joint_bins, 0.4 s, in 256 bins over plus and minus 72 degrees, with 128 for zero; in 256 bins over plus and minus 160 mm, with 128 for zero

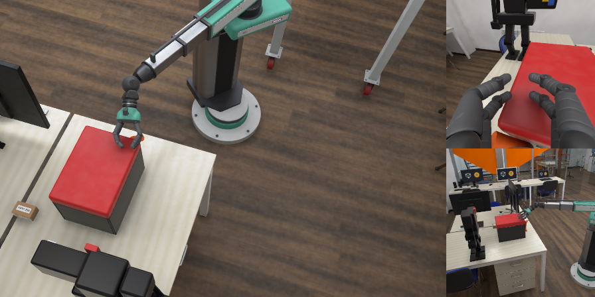R joints 70 127 156 54 -46 27, 509 -826 290, 79 -45 -42, -49 -87 0, 28, tips 18 -23 147, 18 21 147, -18 23 147, -18 -24 148. Torso joints 815. Camera 1408 -1009 1870, -39 29 -87, 48 87 7

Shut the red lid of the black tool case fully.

133 113 113 167 132 99 217 128 101 128 128 155 128 128 151 128 128 107 128 129
